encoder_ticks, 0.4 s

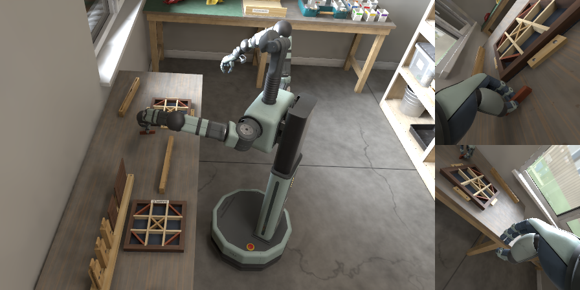R joints 169 19 -32 116 -23 -21 -45, 450 -362 200, 0 0 -100, 94 34 0, 16, tips 13 25 104, 20 54 105, 6 54 105, -8 34 55. L joints 104 26 43 64 14 -26 -77, 647 174 22, 0 -1 -100, -67 74 -1, 4, tips 13 -29 104, 20 -45 105, 6 -46 105, -8 -34 51. Torso joints 664. Base. Camera -299 1237 1277, 31 -65 -69, -87 -49 7
3967,2266,1679,3373,1791,1815,1534,16,13,25,104,20,54,105,6,54,105,-8,34,55,3228,2349,2533,2776,2211,1748,1171,4,13,-29,104,20,-45,105,6,-46,105,-8,-34,51,664,0,0,2048

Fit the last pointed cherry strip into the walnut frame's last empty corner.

3967,2266,1678,3374,1791,1815,1534,16,13,25,104,20,53,105,6,54,105,-8,34,56,3262,2358,2532,2804,2225,1754,1181,0,14,-41,100,18,-38,102,5,-41,102,-8,-34,49,664,0,0,2048
